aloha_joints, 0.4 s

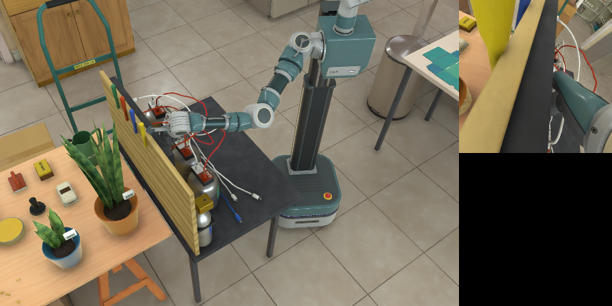R joints 63 31 61 57 -74 -98 85, 358 -718 998, 17 -11 -98, -94 -31 -13, 9, tips 13 33 125, 24 57 126, 7 58 126, -10 43 56, -22 42 51. Torso joints 736. Base. Camera 1501 -564 2334, -64 5 -77, 7 100 1
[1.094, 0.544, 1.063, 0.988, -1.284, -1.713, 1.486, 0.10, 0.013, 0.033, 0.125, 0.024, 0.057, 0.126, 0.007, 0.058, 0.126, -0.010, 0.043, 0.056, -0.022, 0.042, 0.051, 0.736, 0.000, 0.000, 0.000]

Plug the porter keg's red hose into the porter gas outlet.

[1.130, 0.573, 1.044, 0.891, -1.287, -1.704, 1.542, 0.00, 0.020, 0.072, 0.106, 0.020, 0.037, 0.118, 0.005, 0.039, 0.116, -0.010, 0.043, 0.055, -0.021, 0.041, 0.051, 0.736, 0.000, 0.000, -0.002]
